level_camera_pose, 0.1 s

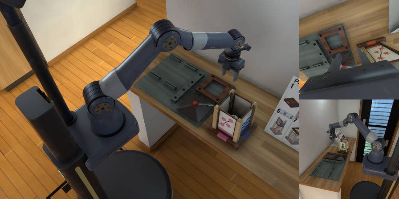R 263 1102 1001, 0 100 0, 71 0 -70, 52. Base. Camera 1298, -8 78 63, 99 11 0
R566776500500600500571500430052 B500500500

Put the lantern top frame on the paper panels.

R565790507500600500571500430052
